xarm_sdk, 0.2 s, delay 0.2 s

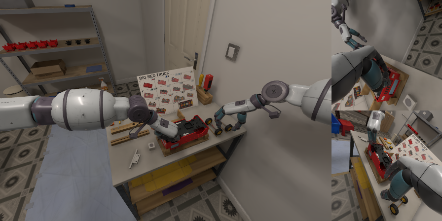R 661 -299 160, 0 0 -100, 42 91 0, 48, tips 21 24 153, 34 92 154, 9 92 155. L 610 1 112, 27 -3 -96, 11 99 1, 0, tips 24 -46 134, 27 -69 136, 9 -55 82. Base. Camera 195 2 662, 76 2 -66, 2 -100 0
right.set_servo_cartesian([661.2, -298.8, 160.3, -180.0, -0.2, 154.9])
right.set_gripper_position(341)
right.move_thumb(21.1, 23.9, 152.8)
right.move_index(33.6, 92.0, 154.2)
right.move_middle(8.7, 92.2, 154.6)
left.set_servo_cartesian([609.7, 1.0, 112.0, 179.7, 15.5, 173.4])
left.set_gripper_position(0)
left.move_thumb(24.1, -45.8, 133.6)
left.move_index(27.2, -68.6, 135.9)
left.move_middle(8.9, -54.7, 81.9)
base.move(0.0, 0.0, 0.0)

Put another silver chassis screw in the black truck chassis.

right.set_servo_cartesian([661.4, -299.0, 160.0, -180.0, -0.2, 154.9])
right.set_gripper_position(343)
right.move_thumb(21.4, 24.5, 152.8)
left.set_servo_cartesian([609.6, 0.5, 109.7, 179.7, 15.5, 173.4])
left.move_thumb(25.2, -49.6, 131.4)
left.move_index(27.4, -66.1, 134.3)
left.move_middle(8.8, -54.3, 82.6)
base.move(-0.1, -0.2, 0.0)
